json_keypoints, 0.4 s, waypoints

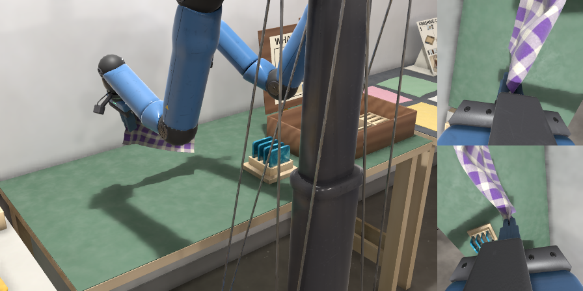R 543 -71 1121, 24 2 -97, 97 -10 24, 2. L 534 185 1032, 20 -28 -94, -98 -12 -17, 6. Base. Camera -880 863 1678, 74 -53 -42, -59 -81 -1
{"right": {"points": [514.3, -72.7, 1237.9, 532.6, -69.5, 1118.9, 553.9, -71.7, 1124.1]}, "left": {"points": [510.3, 219.5, 1144.6, 521.0, 183.9, 1029.8, 546.8, 187.0, 1034.2]}, "base": [0.0, 0.0, 0.000]}

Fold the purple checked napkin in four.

{"right": {"points": [526.5, -65.0, 1210.6, 535.9, -64.6, 1090.5, 558.5, -65.3, 1094.4]}, "left": {"points": [526.7, 218.7, 1180.1, 532.7, 206.4, 1060.2, 557.4, 207.3, 1064.0]}, "base": [0.0, 0.3, 0.000]}
